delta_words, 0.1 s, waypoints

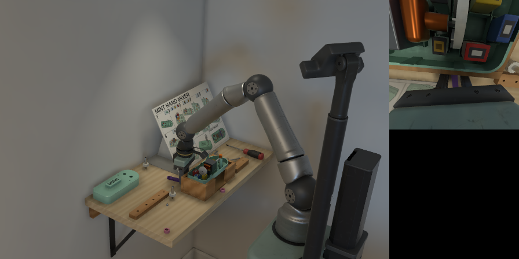R -2 1067 1679, 0 100 0, -39 0 -92, 25. Base. Camera 1080, 2 44 90, 100 -4 0

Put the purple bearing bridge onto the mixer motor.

R right 0 tipaway 0 B500500500
